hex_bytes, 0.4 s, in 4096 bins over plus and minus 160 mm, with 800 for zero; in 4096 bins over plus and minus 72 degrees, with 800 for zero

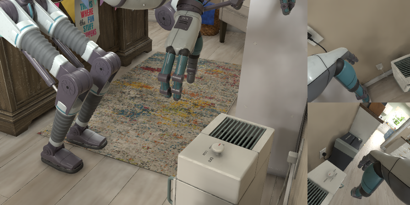R 71 332 732, 0 100 0, -48 0 -88, 80, tips 21 8 153, 30 108 155, 6 108 154. L 325 205 1015, 0 100 0, -89 0 45, 119, tips 21 14 152, 30 -130 154, 6 -130 154. Camera 993, 0 46 89, 100 0 0

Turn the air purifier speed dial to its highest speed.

done
